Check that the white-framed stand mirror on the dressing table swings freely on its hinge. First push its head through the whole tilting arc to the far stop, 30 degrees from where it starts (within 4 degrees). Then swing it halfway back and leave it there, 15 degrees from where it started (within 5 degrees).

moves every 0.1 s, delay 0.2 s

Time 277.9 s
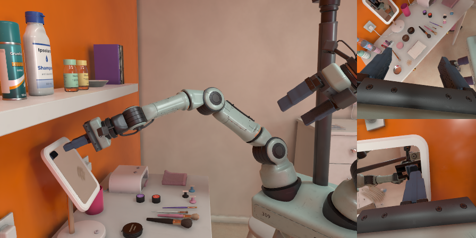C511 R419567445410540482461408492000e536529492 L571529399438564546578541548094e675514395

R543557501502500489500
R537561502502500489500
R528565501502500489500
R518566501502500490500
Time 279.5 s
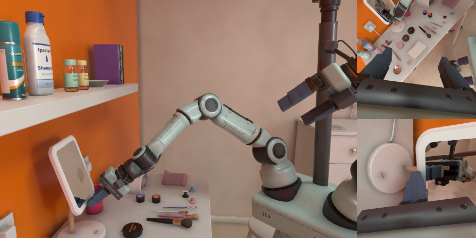C511 R430612446423562485439421488000e530537488 L571529399438564546578541548094e675514395

R520484504
hold
R504498501
hold
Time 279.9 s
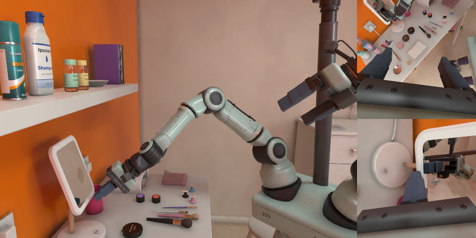C511 R437607447423561485440421488000e535531491 L571529399438564546578541548094e675514395

hold
hold
R514490502500500500540
R529479503500500500540
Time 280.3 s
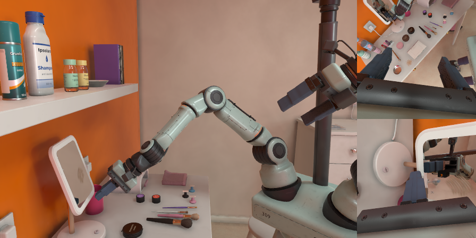C511 R437607447423562485440421488000e535531491 L571529399438564546578541548094e675514395

R544468503500500500540
R550465502500500500540
R549468500500500500540
R543473499500500500525
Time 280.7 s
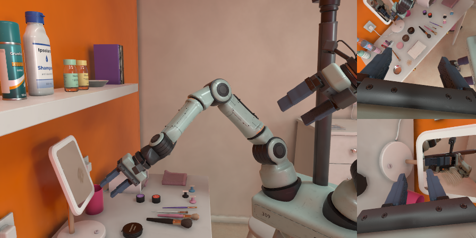C511 R447599448423561485440421488054e540524494 L571529399438564546578541548094e675514395

R528483499
R514492499
hold
hold
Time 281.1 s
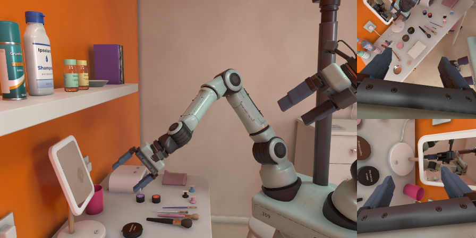C511 R460591447422561485440421488094e552515500 L571529399438564546578541548094e675514395

R500500500
hold
hold
hold
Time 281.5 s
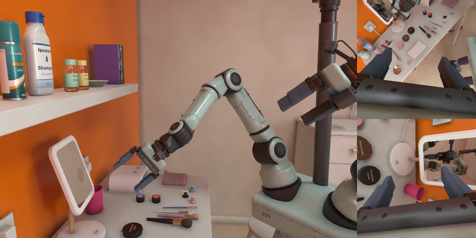C511 R460591447423561485440421488094e552515500 L571529399438564546578541548094e675514395

hold
hold
hold
hold
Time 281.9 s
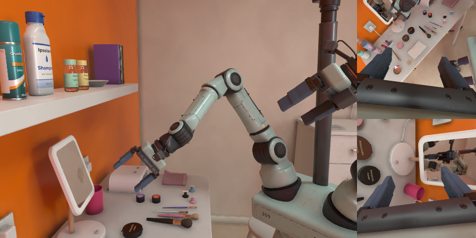C511 R460591447423561485440421488094e552515500 L571529399438564546578541548094e675514395

hold
hold
hold
hold
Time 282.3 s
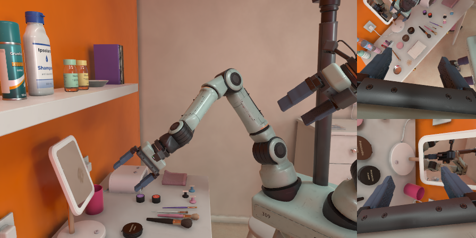C511 R460591447423561485440421488094e552515500 L571529399438564546578541548094e675514395

done
